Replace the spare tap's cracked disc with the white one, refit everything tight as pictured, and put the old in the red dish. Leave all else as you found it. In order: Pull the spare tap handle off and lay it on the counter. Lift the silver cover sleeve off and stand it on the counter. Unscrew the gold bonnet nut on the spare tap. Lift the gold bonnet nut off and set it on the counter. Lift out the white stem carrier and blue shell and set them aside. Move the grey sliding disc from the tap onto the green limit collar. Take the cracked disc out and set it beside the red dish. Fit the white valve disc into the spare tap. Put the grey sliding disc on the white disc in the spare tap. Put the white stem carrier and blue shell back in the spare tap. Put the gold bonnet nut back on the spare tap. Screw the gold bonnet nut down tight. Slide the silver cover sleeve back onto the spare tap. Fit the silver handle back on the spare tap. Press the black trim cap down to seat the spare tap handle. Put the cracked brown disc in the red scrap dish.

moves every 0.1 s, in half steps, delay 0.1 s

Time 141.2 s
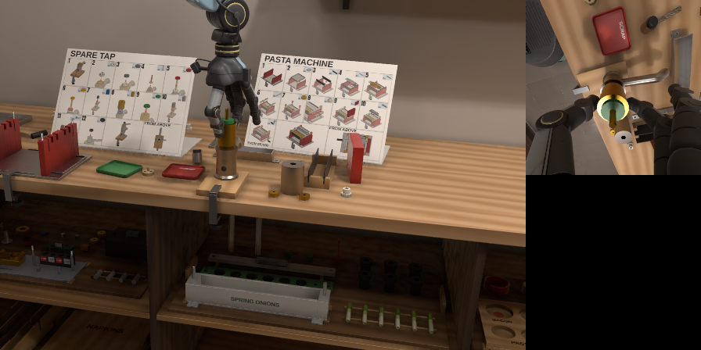C520 R481607631500600500557500582043t500465676i530599675m500532678r470598675e398475581

R502498500500594500500
R502498500500594498500
R502498500500594498500
R502498498500594500500e472518533
R502498498500594500500
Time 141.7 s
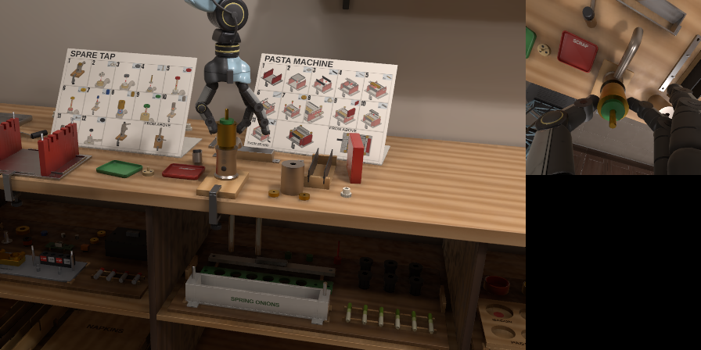C520 R481607631500600500600500508043t500465676i530598675m500531678r470594676e391479589

R500498498500592500500
R500498498500592498500
R500498498500594498500
R500498498500594500500
R500498498500594500500e477526532
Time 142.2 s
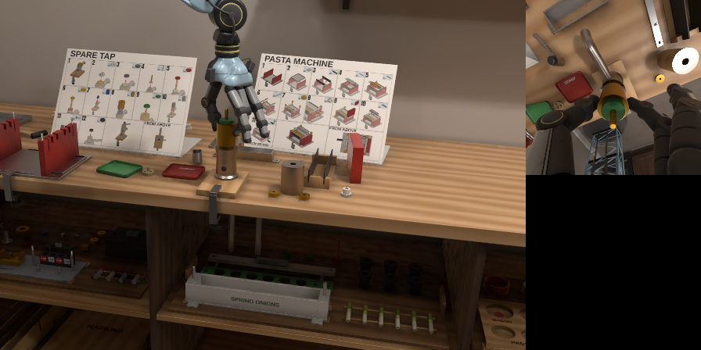C520 R481607631500600500570500429043t500465676i530598675m500532678r470594676e385484598

R500498498500594500500
R498498498500594500500
R498498498500592500500e475528530
R498498498500590498500
R498498498500582498500
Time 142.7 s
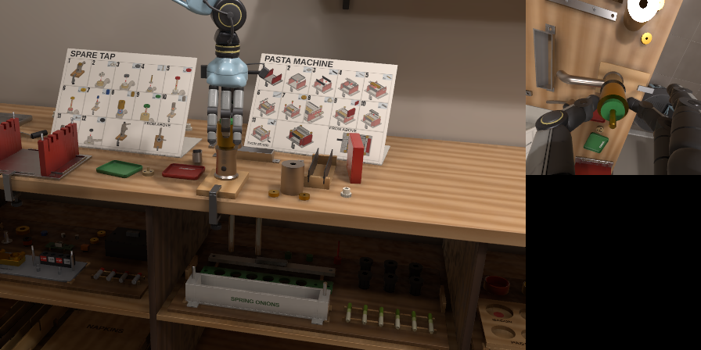C520 R481607631500600500491500400043t500465676i530598675m500532678r470594676e379491606

R498498498502570500500
R498498498500544500500
R498496500500518500500
hold
hold
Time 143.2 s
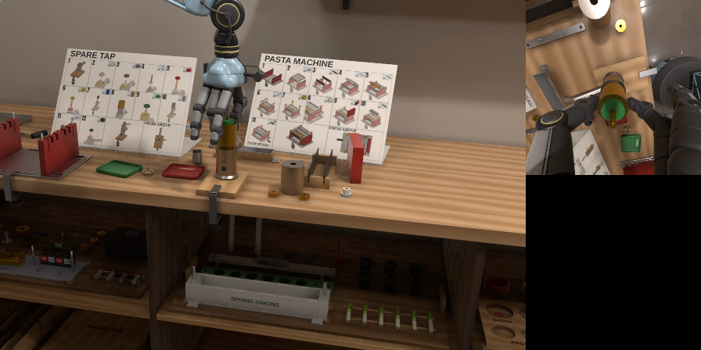C520 R481607631500600500449500414043t500465676i530598675m500532678r470594676e375496610

R498498498500496500500t500509498i500499500m500486496
Rt500502499i500499500m500497499
Rt500499500i500501500m500501500
R500498500500496500500i500501500
R500498500500476500500m500501500
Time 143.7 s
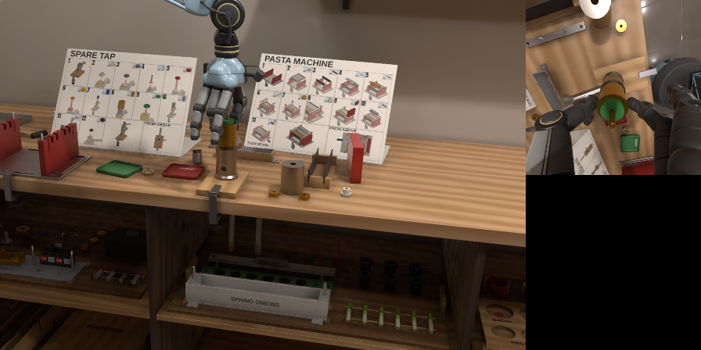C520 R481607631500600500451500413047t500463676i530598675m500533678r470594676e376495609

R500498500500450500500t500499500m500501500e507488489
R500500498500428500500t500497500i500503498m500504500r500504498
R500500498500416500500t500495500i500513492m500506500r500513493
R502498500500410500500t500495500i500519488m500505500r500517491
R502498500500408500500t500498500i500519487m500502500r500521488
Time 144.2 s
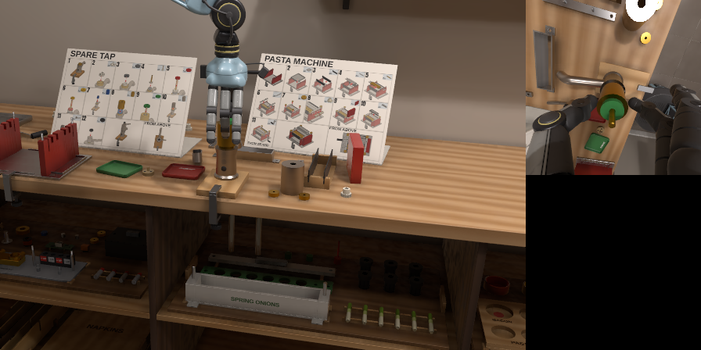C520 R481607631500600500506500400055t500460676i530605671m500538678r470602672e378491605

R500500502500406500500i500514490r500514491e521478476
R500500500498406500500t500501500i500508493r500511492
R500500502498406500500i500505496r500507494
R500500500500406500500i500503497
R502498500500408500500r500503497
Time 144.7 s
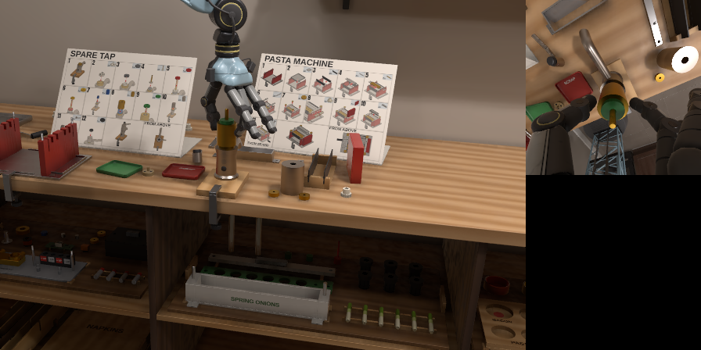C520 R481607631500600499581500441057t500459676i530624658m500539678r470622659e384485598

R500498500500408500500
R500500502500406500500i500504496
R500500500500406502500i500505496
R500498500500408500500e521486474
R498498502500408500500
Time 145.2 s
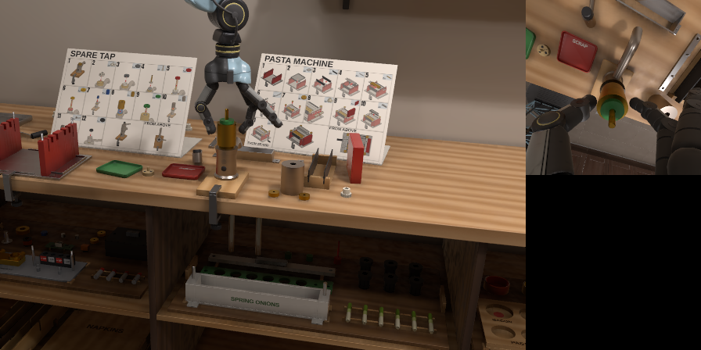C520 R481607631500600500597500525057t500459676i530623658m500539678r470624657e391479589

R496500502498406500500i500501499
R500500500500406500500
R500500498500406500500
R498500498500408500500
R498500500500408500500
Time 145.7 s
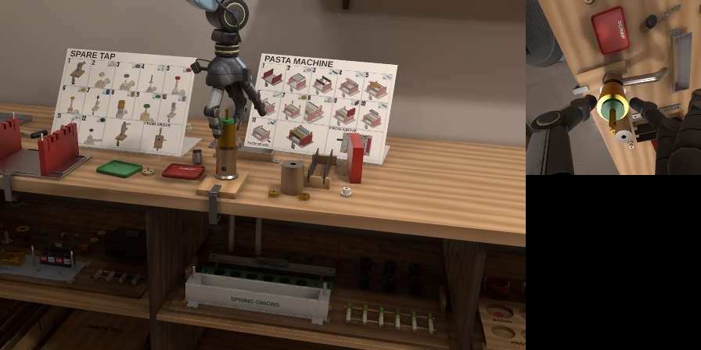C520 R481607631500600500543500590057t500459676i530625657m500539678r470624657e397475581

R500500500500406500500
R500500500498404500500
R498500500498404500500
R498500500500402500500e523496472
R500500498500402502500
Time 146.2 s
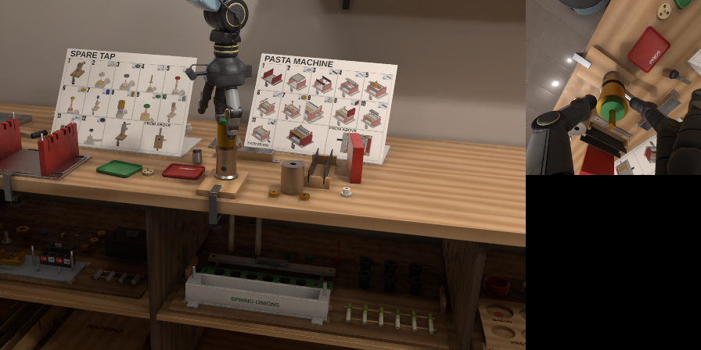C520 R481607632501600500465501594057t500459676i530625657m500539678r470624657e404473573

R500500498500404502500
R500500498500406500500
R498498498500416500500
R498498500500430500500
R500500502500456500500
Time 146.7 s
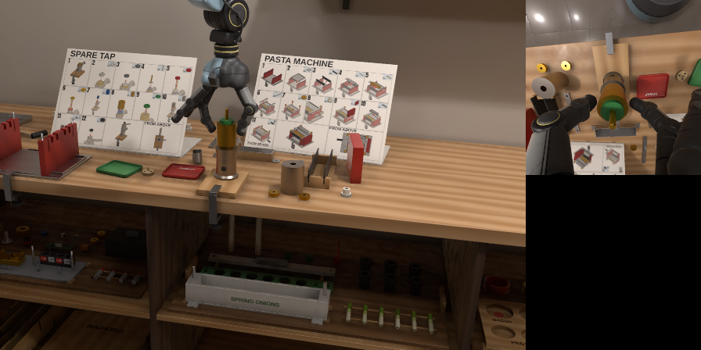C520 R480607631500600500404500527057t500459676i530625657m500539678r470624657e411473565

hold
R500500500500498500500
hold
Rt500501500m500499500
R500500500500502500500t500504500m500496500
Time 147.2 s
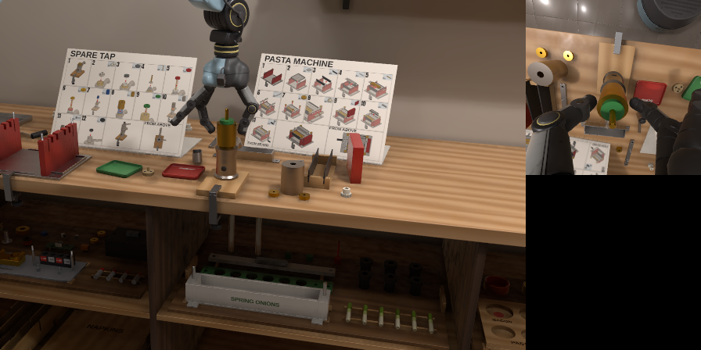C520 R481607631500600500401500513057t500459676i530625657m500539678r470624657e413473563

R498500500500504500500t500505500m500495500
R498500500500502500500t500505500m500495500
R500500500500498500500t500505500m500495500
Rt500500499m500495500
Rt500501500m500499500
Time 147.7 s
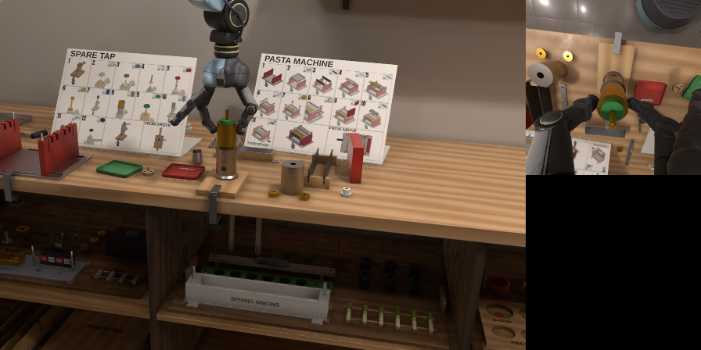C520 R481607631500600500401500514047t500463676i530625657m500533678r470624657e413473563

R500498500500518500500t500506499i500497502m500491498r500498502
R500498500500544500500t500512497i500493506m500484495r500494505
R500500502500568500500t500515496i500493506m500479493r500493506
R500500502500588500500i500492506r500492506
R500498502500596500500t500514497i500492506m500479494r500492506
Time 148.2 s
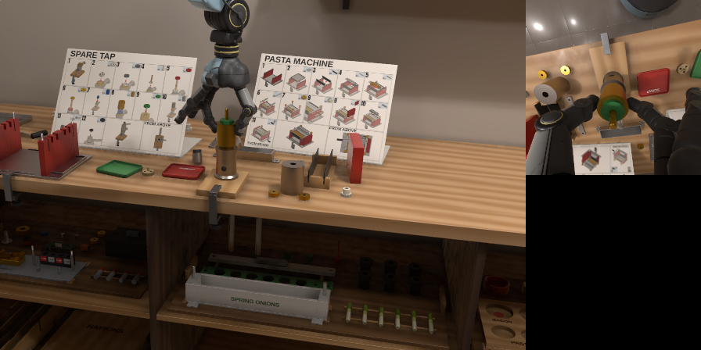C520 R481607631500600500413500549044t500465676i530619662m500531678r470619662e411473566

R500498502500598500500i500492506r500492506e468500537
R500498502502598498500i500492505r500492505
R502498502500598498500i500492505r500492505
R502498500500598500500i500492505r500492505
R502498500500598500500i500492505r500492505
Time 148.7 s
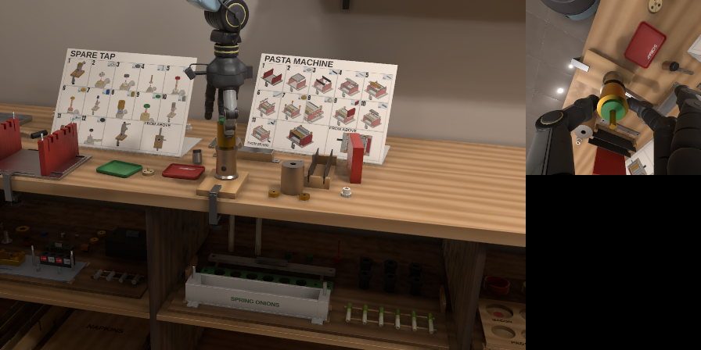C520 R481607631500600500477500597044t500465676i530607670m500531678r470608669e403473575

R502498500500598500500i500492504r500492504
R502498500500596500500i500495502r500492504
R502498500500594498500
R502498500500594498500i500496501r500496502e470512533
R502498498502594500500
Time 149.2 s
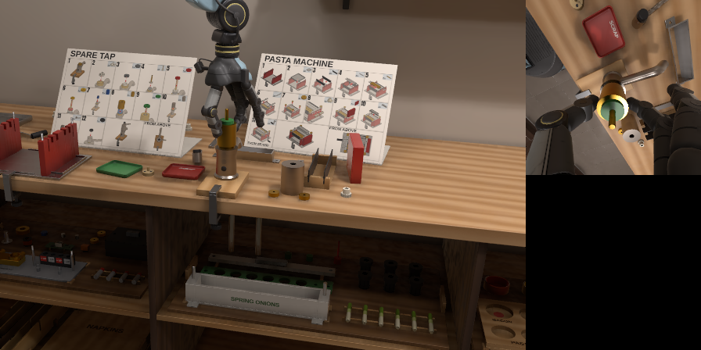C520 R481607632500600499569500572044t500464676i530598675m500531678r470596676e397476583

R502498498502594500500
R500498498500594498500
R500498498500594498500
R500498498500594500500e472520535
R500498498500594500500
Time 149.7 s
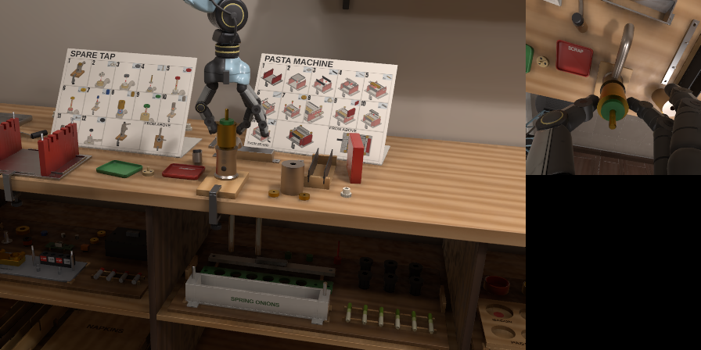C520 R481607631500600500600500493044t500465676i530594676m500531678r470595676e390480591

R500498498500594500500
R500498498500594498500
R500498498500592500500
R498498498500592500500
R498498498500594500500e473528531
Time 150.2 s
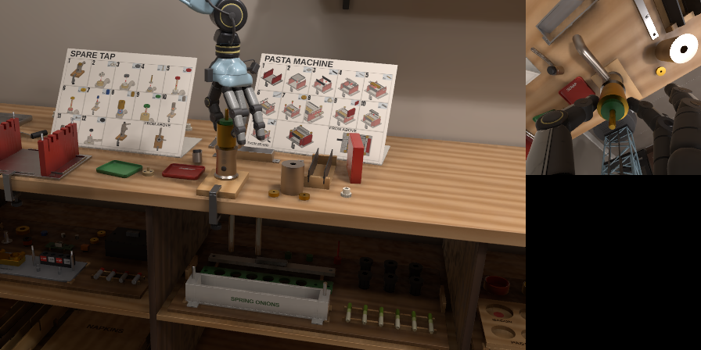C520 R481607631499600500559500419044t500465676i530594676m500531678r470595676e384485599

R498498498500594500500
R498498500500592500500
R498498500500590500500
R498498500500582500500
R498498500500572500500e481526524
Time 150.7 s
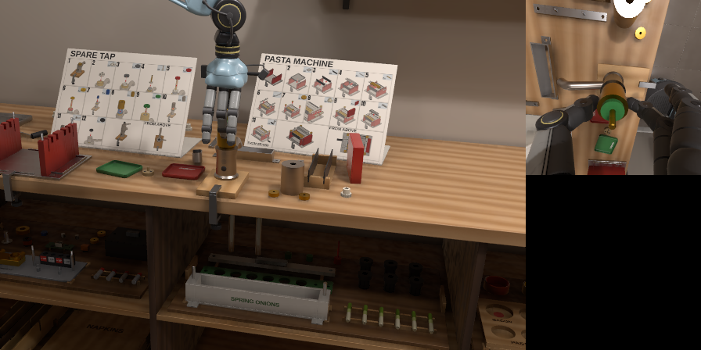C520 R481608631499600500477500403044t500465676i530594676m500531678r470595676e378492607

R498498500500548500500
R498498500500520500500
R498498500500504500500
hold
hold
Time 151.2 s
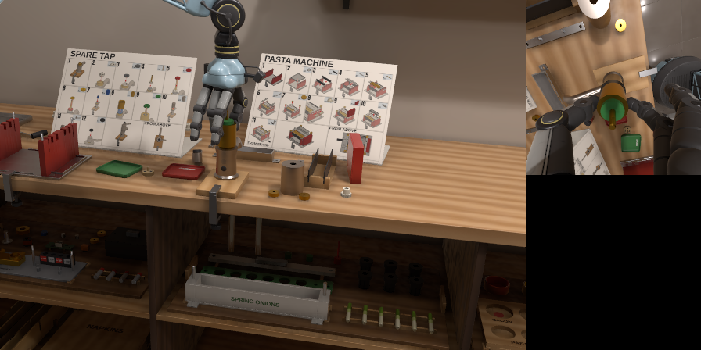C520 R481608631500600500450500414044t500465676i530594676m500531678r470595676e375496610

R498496500500498500500t500507499m500490498
R498498500500496500500t500499500m500500501
Rm500501500
R500498500500500500500t500499500
R500498500500486500500m500501499
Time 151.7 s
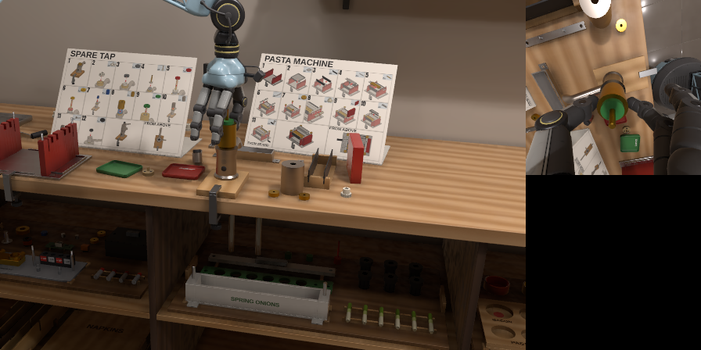C520 R481607631500600500451500413047t500463676i530594676m500533679r470595676e375496610

R500500500500458500500t500499500i500504498m500502500r500504498
R500500498500434500500t500495499i500507497m500506499r500507497
R502500498500420500500i500515492r500516491
R502500500500412500500i500521488m500504500r500519489
R500498500500408500500t500499500i500519488m500501500r500516489e517476476
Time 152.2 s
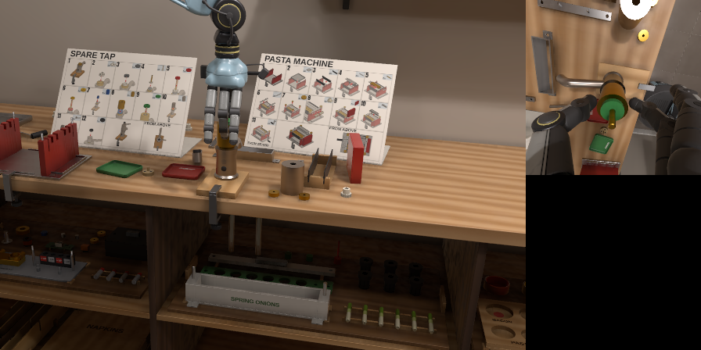C520 R481607631500600500500500400057t500459676i530605671m500538678r470606671e378492606

R500498500498408500500t500501500i500514490r500514490
R500500500498408500500i500508493r500506495
R502500500500408500500i500505496r500504497
R502498500500408500500i500503497r500505496
R500498500500408500500r500504496
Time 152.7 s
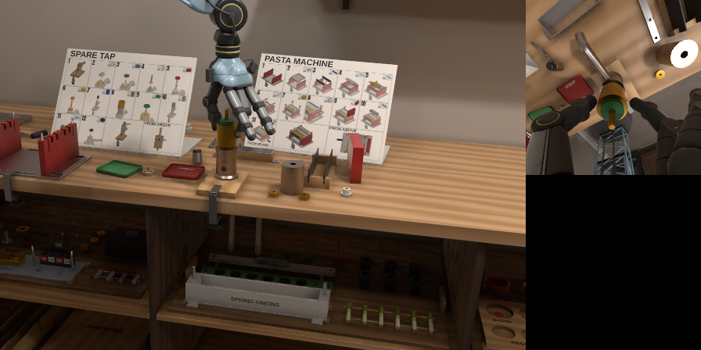C520 R481607631500600500570500429057t500459676i530623658m500539678r470620661e384485599

R500500502500408500500
R500500500500408500500r500504496e521482474
R500498500500408500500i500503497
R498500500500406500500i500503497
R500500500500404500500i500503497
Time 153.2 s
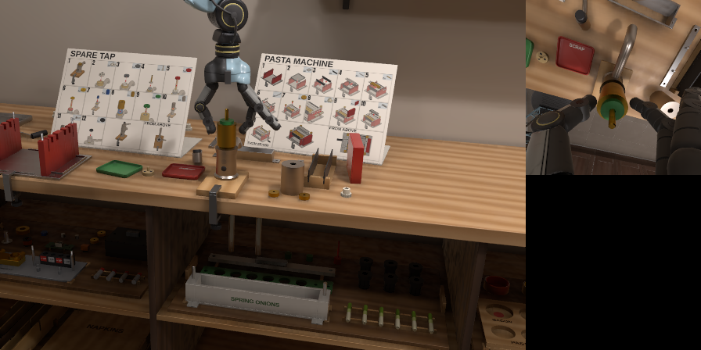C520 R481607631500600500599500516057t500459676i530619662m500539678r470621660e390480591

R500500500498404500500i500506494
R498500502498404500500r500505496
R498498502500404500500
R500498500500404502500r500503497
R500500498500404502500e523494472
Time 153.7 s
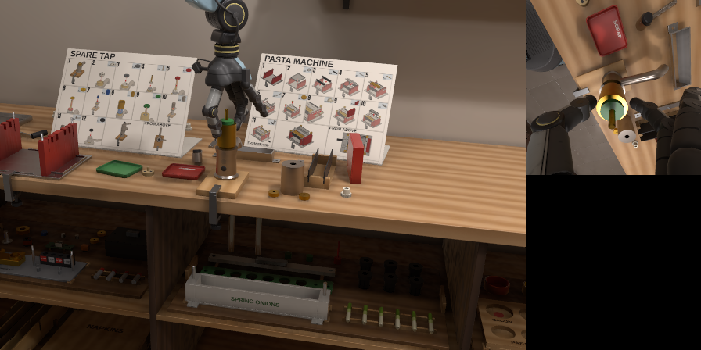C520 R481607632501600500556500583057t500459676i530619662m500539678r470625657e397475582

R498502500500404500500r500499500
R498500500500402500500
R500498500500402500500
R500500498500404500500r500501500
R498500500500404500500r500500501
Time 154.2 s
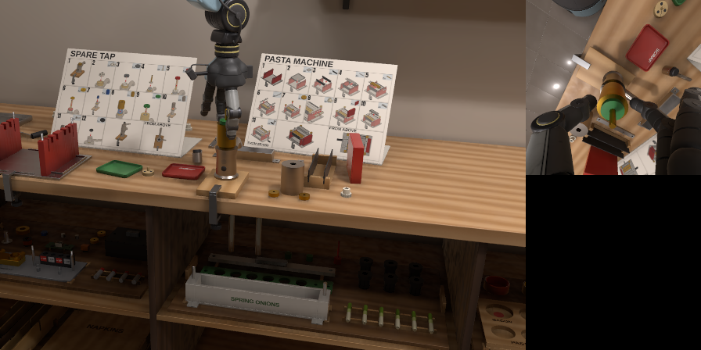C520 R481607632500600500469500595057t500459676i530619662m500539678r470624657e404474574

R498500498500404500500r500500501
R500500498500416500500
R500500498500430500500i500503497
R498498500500456500500r500501499
Ri500503497
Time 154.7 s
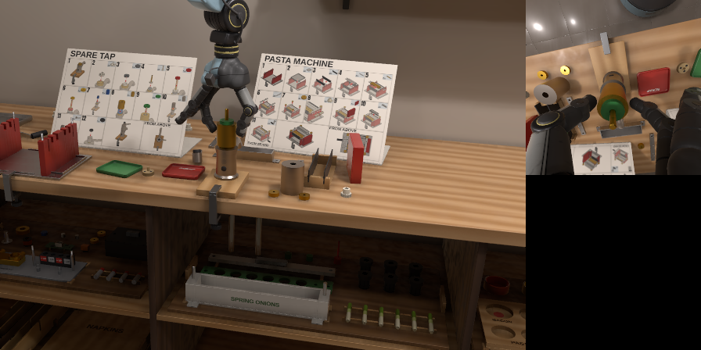C520 R481607631500600500408500538057t500459676i530618663m500539678r470623658e411473566

Ri500503497
hold
R500500500i500508493m500499500r500501499
Rt500504500i500509492m500496500
R500500500500504500500t500505500m500495500
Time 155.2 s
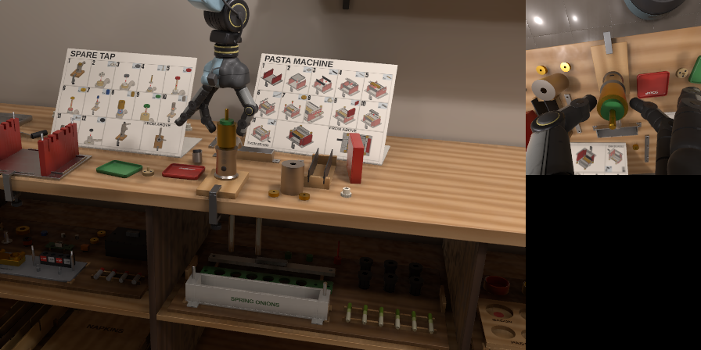C520 R481607631500600500407500536057t500459676i530618663m500539678r470623658e411473565

R500500500500502500500m500495500
R500500500500498500500t500505500m500495500r500502498
Rt500499500m500495500
Rt500502500m500496499
R498500502500520500500t500516496i500502498m500476492r500499500
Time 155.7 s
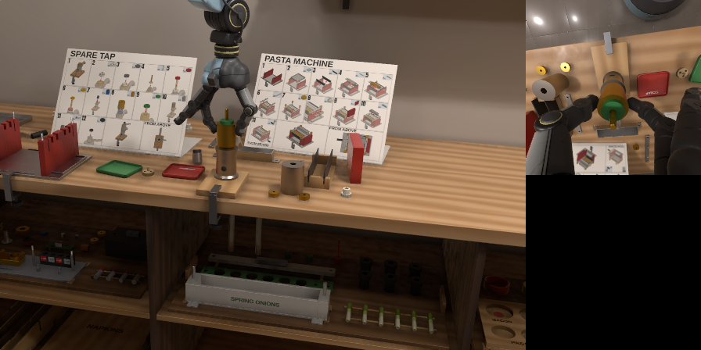C520 R481607631500600500407500536047t500463676i530620661m500533678r470622659e411473565

R500500502500546500500t500529490i500499501m500459482r500496503
R500500502500570500500t500535486i500495504m500451475r500493505
R500498500500586500500i500493505m500452476r500494504e472500533
R500498502500596500500t500535486i500493505m500451475r500496503
R500498502500598500500i500493505r500499501
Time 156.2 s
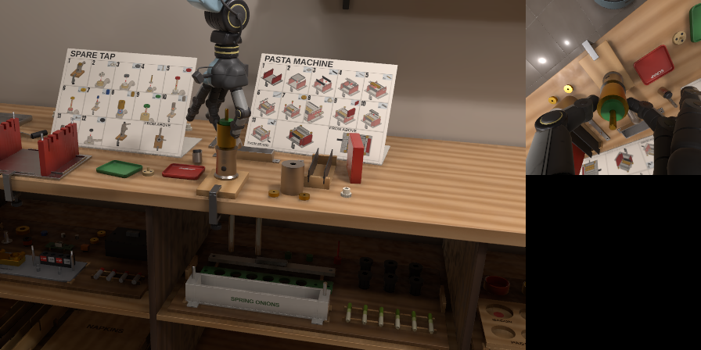C520 R481608631500600500441500580042t500465675i530613667m500531677r470609670e407473570

R502498500500596500500i500492505m500451476
R502498500500596498500
R502498500500596498500
R502498500500598500500i500496502r500499500
R502498500500598500500
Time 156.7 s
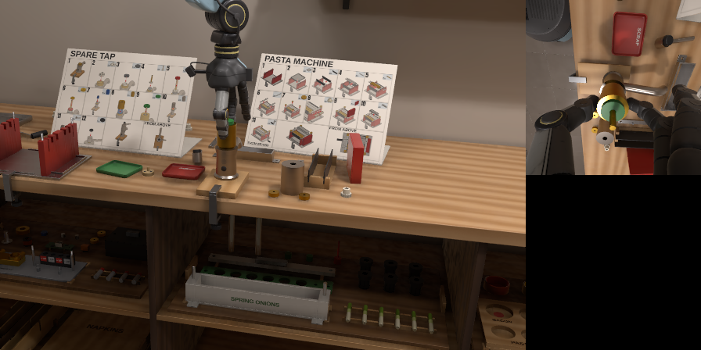C520 R481608631500600500518500598042t500466675i530604672m500531677r470609670e400474578

R502498500500596500500i500496502e468514535
R502498500500596500500i500496502r500495503
R502496500500596500500i500496502r500493504
R502496498500596498500
R502498498500596500500
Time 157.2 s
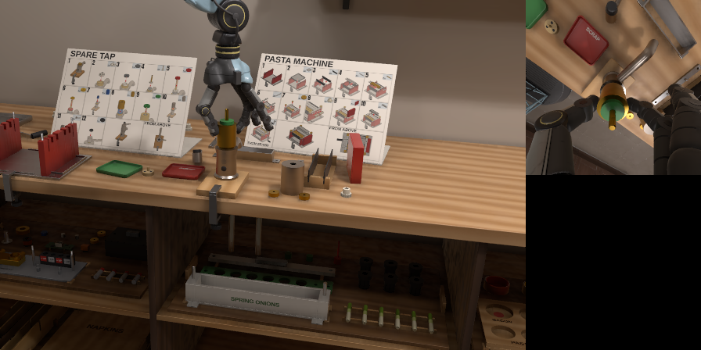C520 R481608631500600500589500546042t500465675i530599675m500530677r470604672e393478587

R502496498500596500500i500498501r500497501
R500496498500596500500
R500496498500592500500r500497501e472520533
R500496498500580500500r500496501
R500496498500568500500
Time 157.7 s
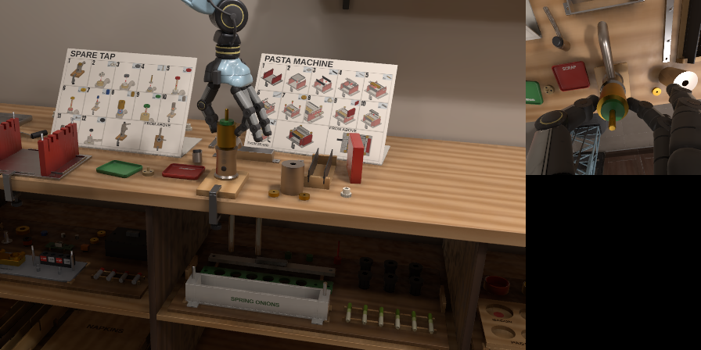C520 R481608631499600500589500454042t500465675i530597676m500530677r470598675e387483595

R500496498500558500500
R500496498500550500500
R500496498500544500500
R500496498500542500500
R500496498500540500500
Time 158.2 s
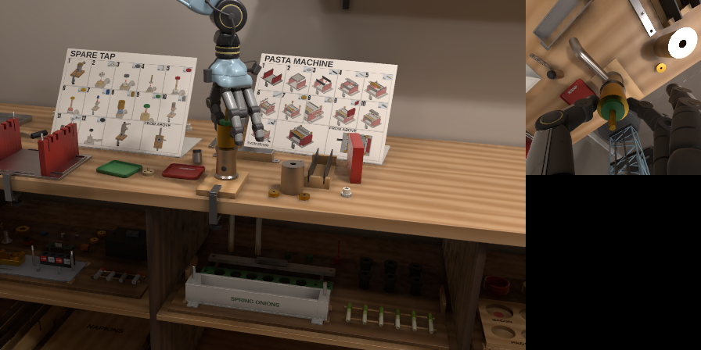C520 R481608631500600500560500420042t500466675i530597676m500531677r470595676e383486600

R500496500500534500500
R500496500500526500500
R500500498500492500500
hold
hold
